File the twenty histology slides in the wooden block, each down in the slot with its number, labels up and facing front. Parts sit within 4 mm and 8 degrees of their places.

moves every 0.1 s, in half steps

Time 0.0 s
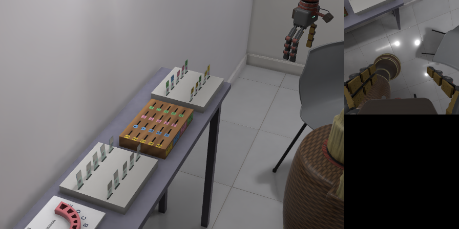C534 R624705649499600500566500576132e639576564

R499496496500500500460
R495496495500502500460
R488496492502504500460
R468496482502508500500
R439496467500516500500
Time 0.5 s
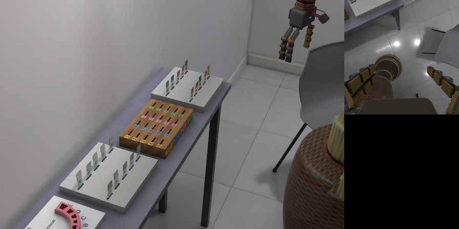C534 R618705647500600501569500572132e638576563

R414498455500522500500
R397498448500526500500
R390496444498530502500
R387496442498530502460
R389498442498530502460
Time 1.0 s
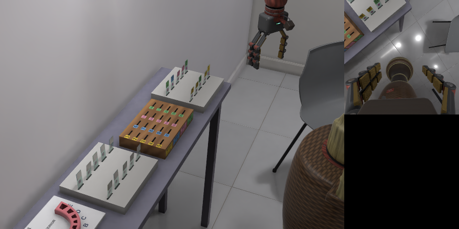C534 R589705633501600501586498551108e631575558

R390498444499530504460
R388498444499530504460
R388496444500530502460
R388498444500530502460
R388498444499530504460
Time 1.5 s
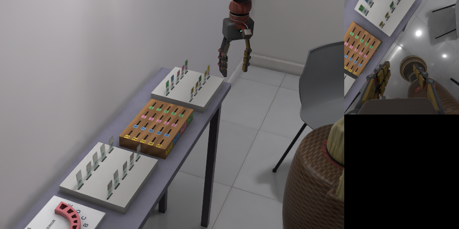C534 R559705618501600501597498525062e621577556

R388502446499532504460
R390506445499532504460
R390516445498530502468
R388522446498530502500
R388528446499530504500
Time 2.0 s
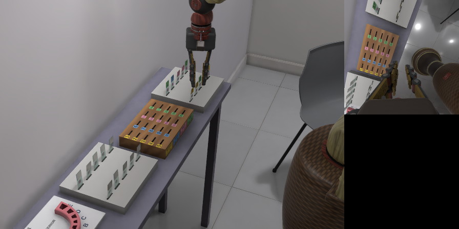C534 R528709603501600501600499496017e604582557

R390530445499532504500
R390532445500532502500
R390532447500530502500
R390532447499530504500
R390530447499532504500
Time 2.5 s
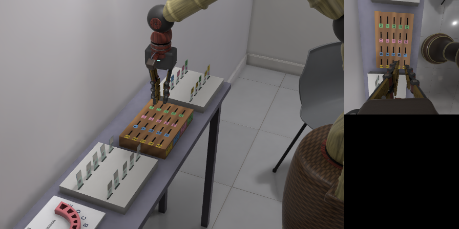C534 R497718588501600500594499467016e583593556

R388530448501532504500
R388532446501530504500
R390532445499530504500
R390530447498530502500
R397528452500528502500
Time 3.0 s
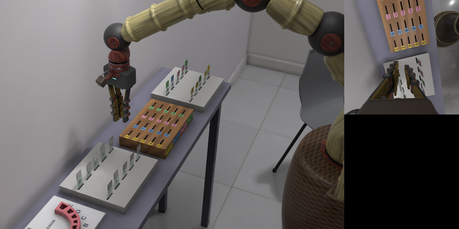C534 R466727574501600500581499442016e561611552

R411526458501526504500
R437518469501520504500
R466506482
R489498494498504502500
R500496500
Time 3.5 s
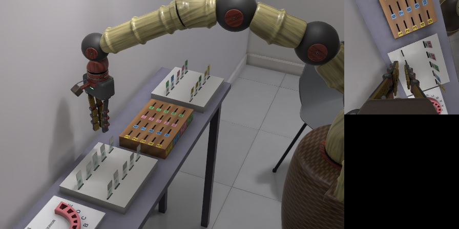C534 R454731568501600500574500432016e551623549

hold
R502498502500500502500
hold
hold
R504496497500498500500
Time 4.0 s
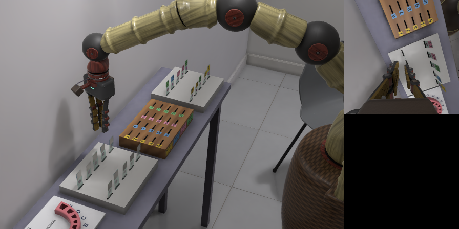C534 R453731568500600500574500432016e551623549

R503496495500492500500
R504496487500482500500
R505498475500468500500
R507508470500462500500
R507524472500464500500
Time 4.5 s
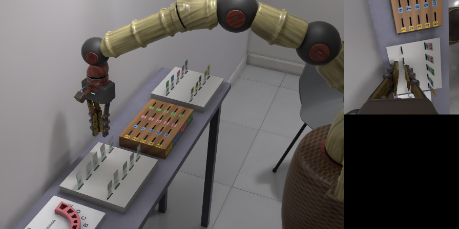C534 R454733562500600500588500452016e551623547

R507540482500474500500
R505552493500486500500
R504546499
R504528499
R502506500
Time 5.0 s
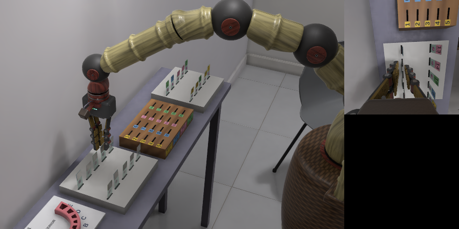C534 R454744561500600501592500461016e548628546

R504498499
hold
hold
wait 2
R504494499
R506492501
